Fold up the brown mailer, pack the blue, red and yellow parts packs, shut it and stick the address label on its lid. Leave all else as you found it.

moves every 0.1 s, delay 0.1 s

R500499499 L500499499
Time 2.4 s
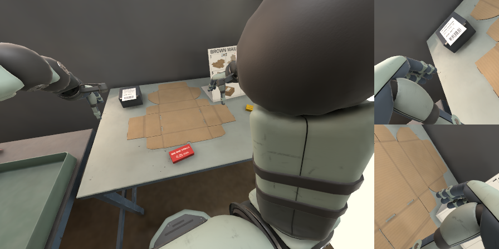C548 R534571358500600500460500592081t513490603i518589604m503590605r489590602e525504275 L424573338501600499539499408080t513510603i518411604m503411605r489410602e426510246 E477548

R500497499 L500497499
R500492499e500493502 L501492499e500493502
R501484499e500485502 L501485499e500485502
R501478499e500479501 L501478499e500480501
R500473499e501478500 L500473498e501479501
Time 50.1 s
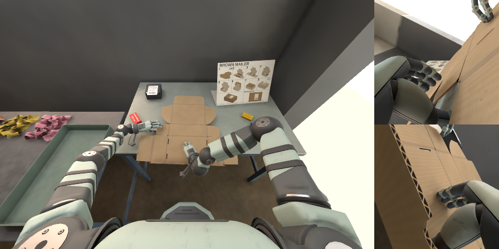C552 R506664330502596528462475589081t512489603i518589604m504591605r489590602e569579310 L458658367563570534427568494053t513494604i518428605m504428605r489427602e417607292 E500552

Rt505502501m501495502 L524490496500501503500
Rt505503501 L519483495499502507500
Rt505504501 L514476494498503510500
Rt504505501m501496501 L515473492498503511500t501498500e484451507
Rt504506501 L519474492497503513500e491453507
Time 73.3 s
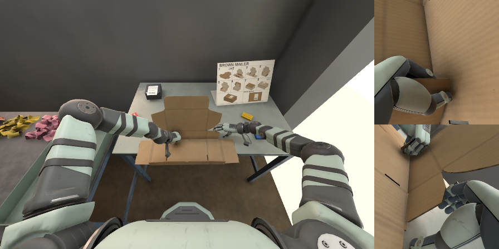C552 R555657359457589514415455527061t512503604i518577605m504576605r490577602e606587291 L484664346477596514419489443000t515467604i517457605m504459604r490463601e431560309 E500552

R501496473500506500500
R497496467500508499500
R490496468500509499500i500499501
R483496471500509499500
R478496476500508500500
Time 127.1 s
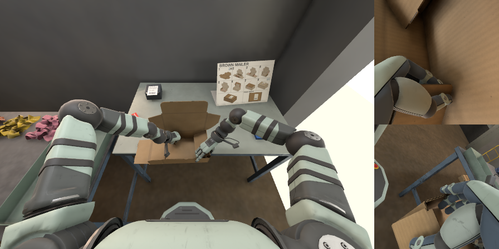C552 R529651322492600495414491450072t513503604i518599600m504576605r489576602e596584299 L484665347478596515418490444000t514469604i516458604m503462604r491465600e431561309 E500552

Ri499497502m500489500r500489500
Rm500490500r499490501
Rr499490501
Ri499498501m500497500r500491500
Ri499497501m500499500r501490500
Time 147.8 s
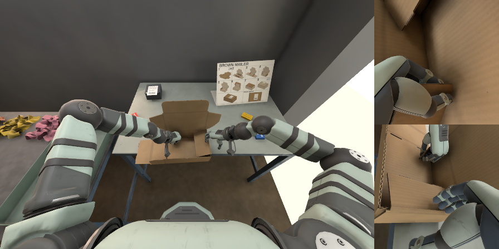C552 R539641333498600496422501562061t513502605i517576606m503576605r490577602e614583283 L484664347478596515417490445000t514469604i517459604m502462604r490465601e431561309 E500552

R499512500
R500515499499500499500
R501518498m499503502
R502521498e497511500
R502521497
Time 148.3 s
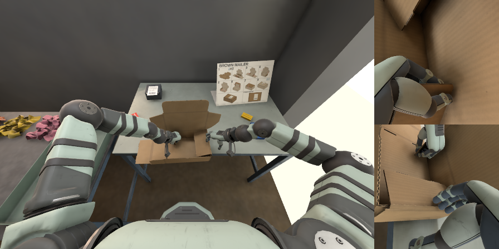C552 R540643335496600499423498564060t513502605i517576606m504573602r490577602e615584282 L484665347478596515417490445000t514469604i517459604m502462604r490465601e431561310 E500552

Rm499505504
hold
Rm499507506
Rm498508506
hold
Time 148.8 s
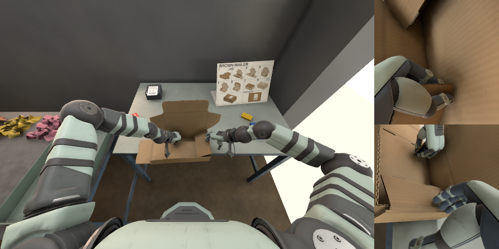C551 R540644335495600500424496564059t513502605i517576606m504572601r490577602e615586282 L484665347478596516417490445000t514469604i517459604m502462604r490464601e431561310 E500552

R503517496m498510506
R502511496495498496500m498511506
R502505495496497497500
R499504497499493501500m499512505
R496506499503489504500
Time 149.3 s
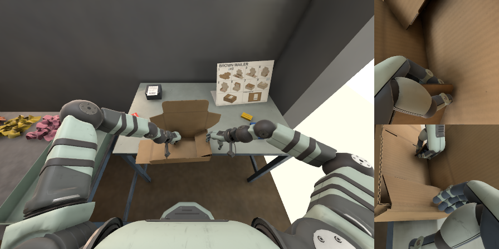C552 R540643334496600500422497563061t513502605i517576606m502574605r490577602e615585281 L484665347478596515417490445000t514469604i517459604m502462604r490464601e431561310 E500552

R495508501505487505500
R494507503505486506500m501503500
R493506503504485506500m501498499
R493506504504484505500m501495498
R492506504503484504500m501495498
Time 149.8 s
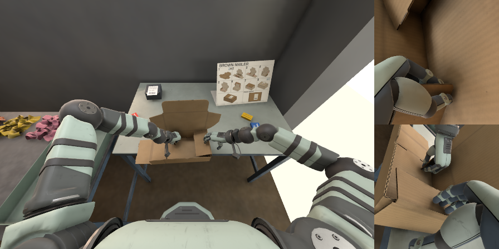C552 R538646334485599506411484543066t513502605i517576606m503584608r490577602e616587278 L484665347478596515417490445000t514469604i517459604m502462604r490465601e431561309 E500552

R491506505502483504500m501494498
R490506505500483502500e485505517
R489506505500483500500m500497499
R486507505500484497500
R485507505499485495500
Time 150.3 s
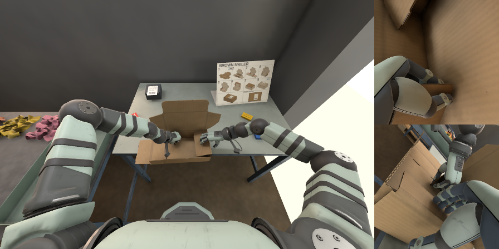C552 R533648337478597503403478514062t513502605i517576606m504577605r490577602e610589286 L484664346478596515417490445000t514469604i517459604m502462604r490465601e431560309 E500552

R486507503499488491500
R489507502500491489500
R493505501500495492500
hold
Ri500501500r500499500
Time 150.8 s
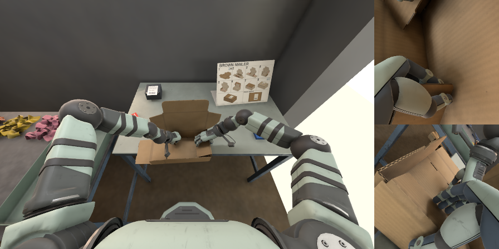C552 R528652338491600499401491494062t513501605i517576606m503576605r490577602e599585297 L484664346478596515417490445000t514469604i517459604m502462604r490465601e431560309 E500552

Rt500506500i500498500m500498500r500495500
Rt500507500
R501502501500500499500m500497500r500496500
R502504501500500498500t500508500i500496500m500497500r500497500
R502505501t500509500i500495500m500496500r500497500
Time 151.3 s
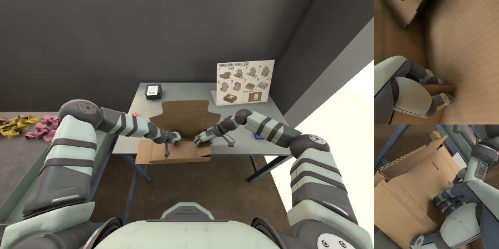C552 R528652338492600499401492494058t513504605i517575606m504575605r490573602e598585297 L484664346478596515417490445000t514469604i517459604m502462604r490465601e431560309 E500552

R502506501501500498500t500509500i500494500m500495500r500496500
R502506500t500510499i500493499m500494499r500496500
R501506500500500498500t500511499i500492499m500494499r500495500
R502506501t500512498i500491499m500493499r500495500
R502506501500500498500t501513498i500491499m500493500r500494500
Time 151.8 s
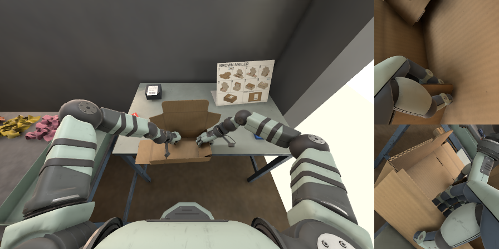C552 R530655338495600500400495494042t513513604i517568605m504568605r490567602e598585297 L484664346478596515417490445000t514469604i517459604m502462604r490465601e431561309 E500552

R502506501t501514498i500491499m500493500r500495500
R502506501500500498500t501514498i500491499m500493500r500495500
R501506500t500514497i500491499m500493499r499495500
R501506500500500498500t500514496i500491498m500493498r499495500
R502507501t501515496i500490498m500493499r500495500
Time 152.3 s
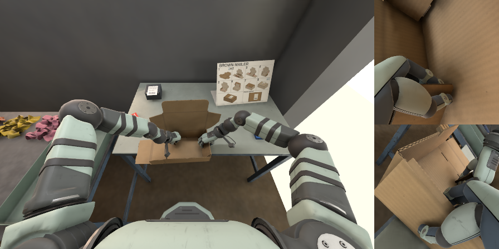C552 R532657339498600500400498494024t513523603i518559604m504559605r490559602e597586298 L484664346478596515417490445000t514469604i517459604m502462604r490465601e431561309 E500552

R502507501500501498500t501516496i499490498m500493499r500496500
R502507501t501515496r501496499
R503507501500500498500t501517494i499490497m500493498r500496499
R503507501t501518494i500489497m500493498r500496499
R504508501i500488497m500492498
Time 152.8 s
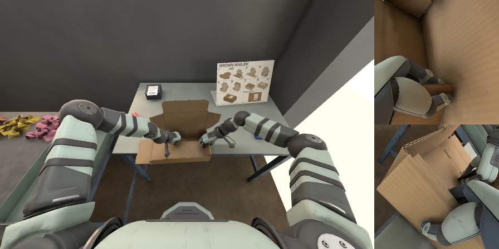C552 R533659340500600500400500494014t513528602i517555604m504555604r490555602e597586298 L484665347478596515417490445000t514469604i517459604m502462604r490465601e431561309 E500552

R505508501t501518494m500492498r500496499
R505508501499501498500t501519493i499486496m500491498
Rt502519492i499485495m500490497r501495499e498506500
hold
Rt502520491i500485494m501490496r501495498
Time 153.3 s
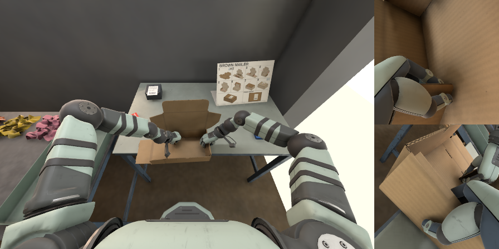C552 R534659340501600500400501494010t513530602i517553605m503553605r489553602e597586298 L484664347478596515417490445000t514469604i517459604m502462604r490465601e431561310 E500552

hold
Rt498502502i500498501m500494501r500494500
Rt500513498m500488494r500488495
R504508500
Rt501515496r501490495
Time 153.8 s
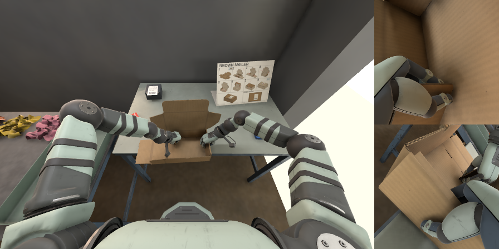C552 R534659340501600500400501494011t513529604i518553606m503552605r489551602e597586298 L484664347478596515417490445000t514469604i517459604m502462604r490465601e431561310 E500552

Rt501514496m501491495r501492496
Rt501514497m501492496
hold
hold
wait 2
R505504500500502502500
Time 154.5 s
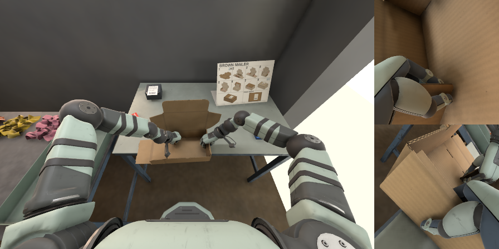C552 R534659339501600500400501494009t512530606i518552606m504551603r489550600e597586298 L484664347478596515417490445000t514469604i517459604m502462604r490465601e431561309 E500552

R506503501499502505500
R506503501499501507500
R505502501499501508500
R505501501499501508500
R505500501499501507500
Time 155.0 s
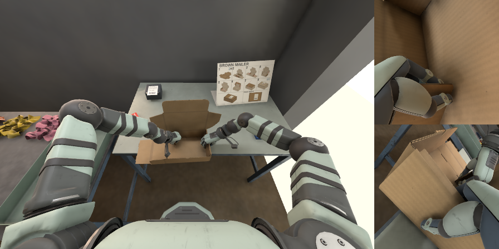C552 R535659339490599499401490493009t512531605i518553606m504552604r489551601e599588296 L484664347478596515417490445000t514469604i517459604m502462604r490465601e431561309 E500552

R505499501499502507500
R505498500500502507500
R504498501500501505500
hold
hold
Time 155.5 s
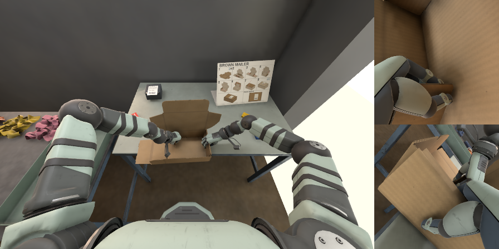C552 R535659339480598498402480493009t512531605i518554606m504553604r489552602e601590293 L484664346478596515417490445000t514469604i517459604m502462604r490465601e431560309 E500552

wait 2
R503497500
R502496500
R502495501
R503495501
hold
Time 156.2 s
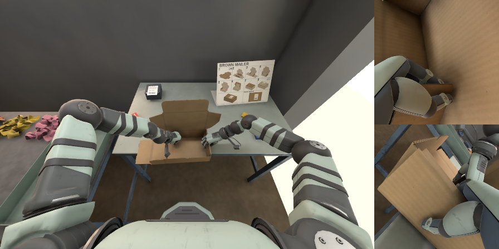C552 R535658339480598498402480493009t512531605i518554606m504553604r488552602e601589293 L484664346478596515417490445000t514469604i517459604m502462604r490465601e431560309 E500552

hold
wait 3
R502500501501502497500
R502503501501502494500
R501504500501501493500
R501506500501501492500
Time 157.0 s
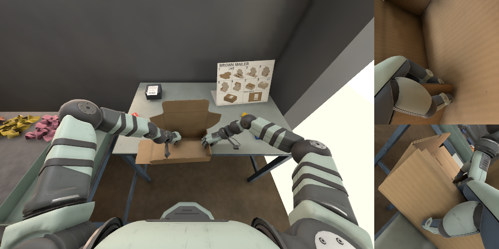C552 R535659339484599499401484494009t512532605i518554606m504553604r488552602e601589294 L484664346478596515417490445000t514469604i517459604m502462604r490465601e431560309 E500552

R501509500500501492500
R502511500500501492500
R502511500500501494500
hold
Rt501512497
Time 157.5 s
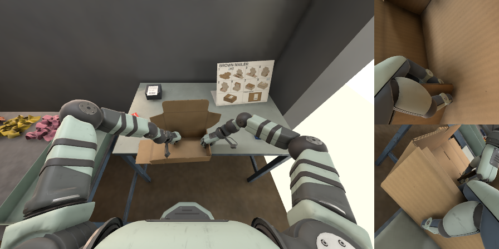C552 R535660340495600501400495493007t512531605i518552606m504550602r489550600e598587297 L484665347478596515417490445000t514469604i517459604m502462604r490464601e431561310 E500552

Ri500499500
hold
R505507500498502500500m500493498r501493498
R506505500498502501500t500513497
R506503500499501501500
R507502500499501501500
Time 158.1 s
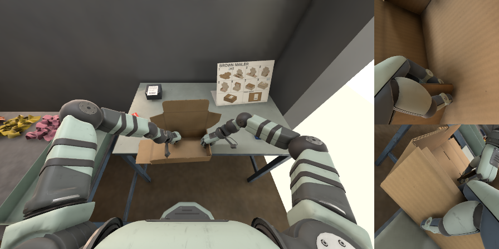C552 R535660340494600500400494494007t512531606i518552606m504550602r489550600e599587297 L484664347479596515417490445000t514469604i517459604m502462604r490464601e431561309 E500552

R507500500499502502500
R508499500499502502500
R507499500
hold
hold
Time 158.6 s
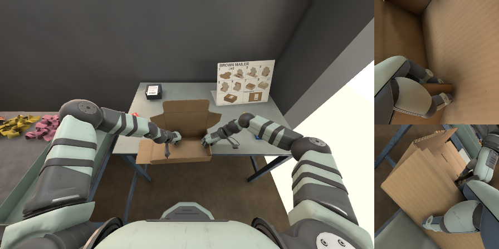C552 R536659339491600500401491493007t512533606i518553606m504552604r489551601e600587295 L485664346479597515417490445000t514469604i517459604m502462604r490464601e431560309 E500552

R505499500499502501500i500498500 L495506499
R505499500499502504500 L495505499
R505498500499501505500 L496504499
R504497500500501505500t501511498i500499500 L497503499
R503497500500501506500 L498502500
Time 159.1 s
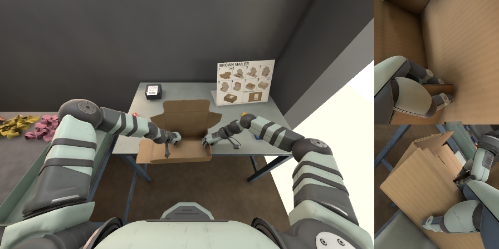C552 R536659339485599499401485494008t512532606i518553607m504552604r489551601e601588294 L484664345478596515417490445000t514469604i517459604m502461604r490463601e431560308 E500552

R503498499500501505500e503507495 L498501500
R502498499500501503500 L498501499
Rm500490495 Li499514493r501504498
hold
hold
Rt501512497m500490494
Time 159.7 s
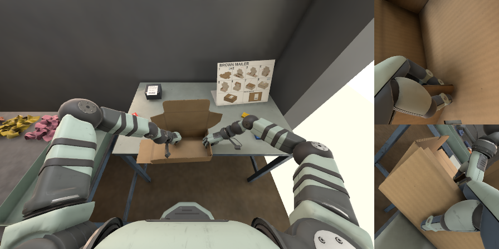C552 R536659338480598499402480494008t512531607i518553607m504551603r489551601e602590292 L485664345478596515417489445000t514469604i517459604m502461605r490463602e432560308 E500552

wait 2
R501501500500502497500
R500503500500502494500
R500503499501501492500
R500504499501501491500
R500506499500501491500
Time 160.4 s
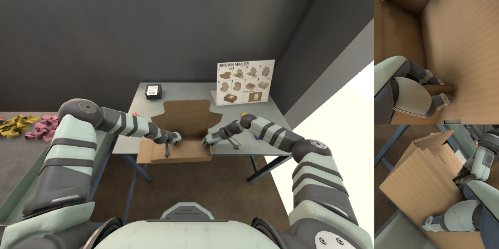C552 R536660339489599499401489494008t512531607i518552607m503550603r489550601e601589293 L485664345478596515417489445000t514469604i517459604m502461605r490463602e432560308 E500552

R501507499500501491500
R502509499500501493500 L498501501
R502510499500501495500
R502511499499501496500
R503512499499501496500
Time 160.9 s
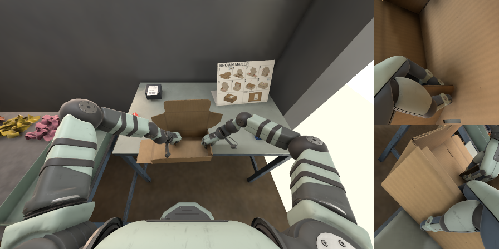C552 R536661339500600501400500495007t512530607i518552607m504548600r489547599e599587296 L485664346478596515417489445000t513469604i517459604m502461605r490462602e432560309 E500552

R503512499499501496500
R503511498499501496500
Lm502508495r501505497
hold
hold
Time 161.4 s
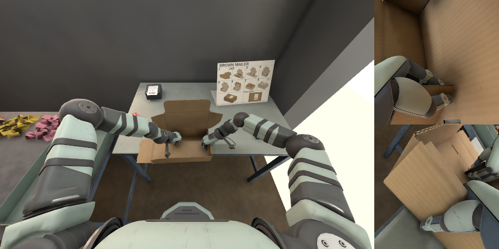C552 R536663340504600501400504494007t512530607i518552607m504547600r489547599e597587298 L485664346478596515417489445000t514469604i517459604m504461605r490463602e432560309 E500552

Lt504473486m500509494
hold
R504508498499502502500
R505508498499501504500
R505509498499501506500
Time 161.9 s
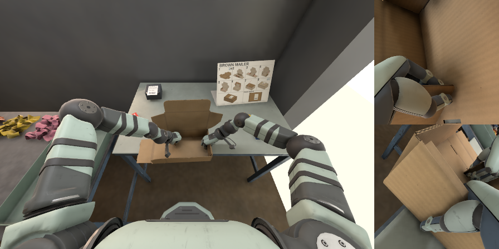C552 R536663339502600501400502495007t512530607i518552607m504547600r489547599e598587297 L485664346478596515417489445000t514469604i517459604m503461604r489463602e432560309 E500552

R505509498498501507500 Li499513493m501509495r502506497
R506509498498501507500
R507510499498501507500
R507511499498501508500
R507511498498501508500
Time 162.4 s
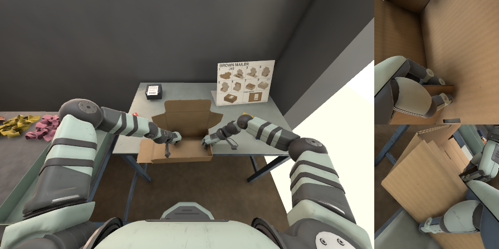C552 R536662340491600500401491494009t512527607i518552607m504546600r489546599e600589296 L485664346478596515417490445000t514470604i519459604m504461604r489463602e432560309 E500552

R508512498498501506500t501515497m500493496
Rt500514497m500492495
Rt500513498r501495497
Rm501492495r501493496 Li498512494m501508495r502507496
R508511499t500512498m502491494r501492496
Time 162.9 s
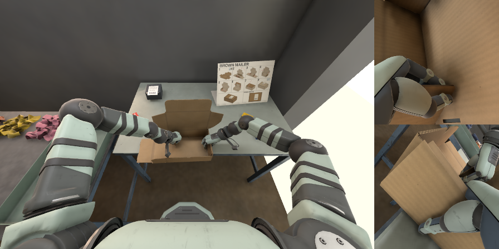C552 R536662340487599500401488494010t512526607i518552607m502545600r490545599e600589295 L485664346478596515417490445000t514470604i519459604m504461604r489463602e433560309 E500552

R508508499499502501500r501492496 L499504501
R507505499499502500500 L498505500
R506501499499502499500 L497506500m502507496r503508495
R505497498500501498500 L497506500
R504494499500501497500e501499499 L496507499
